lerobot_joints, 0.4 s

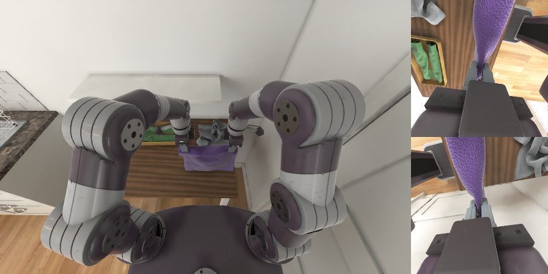R joints -13 13 9 116 -1 42 -77, 391 -116 290, 1 0 -100, 100 0 1, 14. L joints -17 -2 39 94 0 50 -74, 392 91 291, -1 1 -100, -100 1 1, 15. Torso joints 817. Base. Head 0 52. Camera 17 0 846, 61 0 -79, 0 -100 0
{"right_j1.pos": -12.8, "right_j2.pos": 12.6, "right_j3.pos": 9.1, "right_j4.pos": 115.7, "right_j5.pos": -0.5, "right_j6.pos": 41.9, "right_j7.pos": -77.0, "right_grip.pos": 15, "left_j1.pos": -16.6, "left_j2.pos": -1.6, "left_j3.pos": 38.6, "left_j4.pos": 93.7, "left_j5.pos": -0.4, "left_j6.pos": 49.8, "left_j7.pos": -73.6, "left_grip.pos": 16, "t1.pos": 817.4, "forward.pos": 0.0, "left.pos": 0.0, "turn_left.pos": 0.0, "pan.pos": 0.0, "tilt.pos": 52.1}

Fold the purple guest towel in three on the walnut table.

{"right_j1.pos": -12.8, "right_j2.pos": 12.5, "right_j3.pos": 9.1, "right_j4.pos": 115.8, "right_j5.pos": -0.5, "right_j6.pos": 42.0, "right_j7.pos": -77.1, "right_grip.pos": 9, "left_j1.pos": -16.7, "left_j2.pos": -1.9, "left_j3.pos": 38.8, "left_j4.pos": 93.9, "left_j5.pos": -0.5, "left_j6.pos": 49.3, "left_j7.pos": -73.5, "left_grip.pos": 10, "t1.pos": 817.4, "forward.pos": 0.1, "left.pos": 0.0, "turn_left.pos": 0.0, "pan.pos": 0.1, "tilt.pos": 52.0}
